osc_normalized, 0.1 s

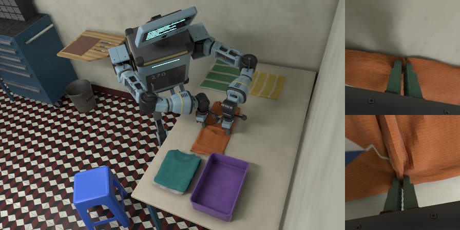R 414 120 796, 0 0 -100, 72 -69 0, 5. L 524 231 797, 0 -1 -100, 73 -68 0, 6. Base. Camera 1556 -263 2118, -70 12 -70, 30 94 -13

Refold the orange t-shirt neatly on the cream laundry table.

[0.002, 0.000, 0.000, 0.000, 0.000, 0.000, 0.89, 0.000, 0.000, 0.000, 0.000, 0.000, 0.000, 0.89, 0.000, 0.000, 0.000]
